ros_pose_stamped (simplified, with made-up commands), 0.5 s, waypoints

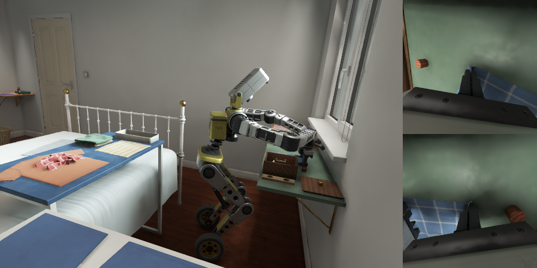R 476 -191 774, 4 12 -99, -13 -98 -12, 2. L 534 -34 777, 16 43 -89, -30 -84 -46, 2. Base. Camera -203 -1508 1287, 2 97 -26, 100 0 6
right_pose: {position: {x: 0.4763, y: -0.1913, z: 0.7738}, orientation: {x: -0.996, y: 0.068, z: -0.014, w: 0.060}}
right_gripper: {position: 0.0018}
left_pose: {position: {x: 0.5342, y: -0.0335, z: 0.7773}, orientation: {x: -0.958, y: 0.165, z: -0.042, w: 0.233}}
left_gripper: {position: 0.0020}
base: {forward: 0.0000, left: 0.0000, turn_left: 0.000}

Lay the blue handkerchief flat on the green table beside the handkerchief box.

right_pose: {position: {x: 0.4778, y: -0.1922, z: 0.7723}, orientation: {x: -0.994, y: 0.103, z: -0.007, w: 0.040}}
right_gripper: {position: 0.0000}
left_pose: {position: {x: 0.5341, y: -0.0378, z: 0.7727}, orientation: {x: -0.972, y: 0.167, z: -0.029, w: 0.163}}
left_gripper: {position: 0.0000}
